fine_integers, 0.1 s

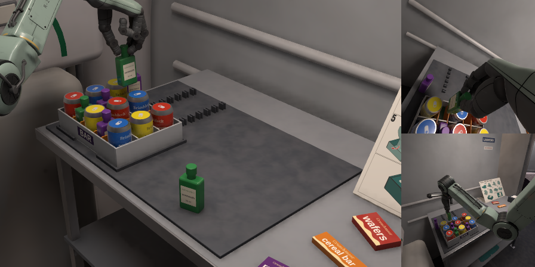R 649 -20 1068, 2 -2 -100, 76 -65 2, 12, tips 19 40 148, 31 72 150, 8 70 149, -14 52 68. Camera -464 -716 1556, 80 36 -49, 40 -91 -1
64855,-2034,106793,28394,12968,120,1171,1924,4041,14838,3127,7208,14999,822,7037,14936,-1422,5200,6752

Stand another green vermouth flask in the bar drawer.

64795,-2036,106089,28534,12810,134,32,2035,5080,14541,2976,6617,14810,795,6554,14738,-1375,5140,6742
